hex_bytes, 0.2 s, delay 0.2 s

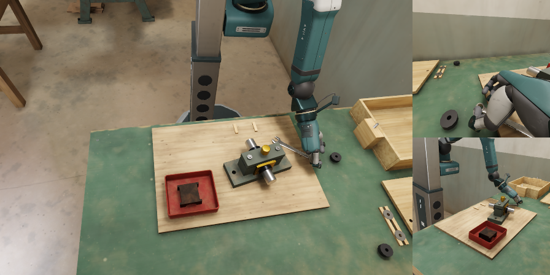R 414 690 413, 59 77 -25, -39 0 -92, 20, tips 17 22 107, 17 72 107, 6 44 74. Base. Camera 725, 5 82 57, 100 -7 0

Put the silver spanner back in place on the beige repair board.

7EF7FE818800800800C91800800800800800800800800800800800800
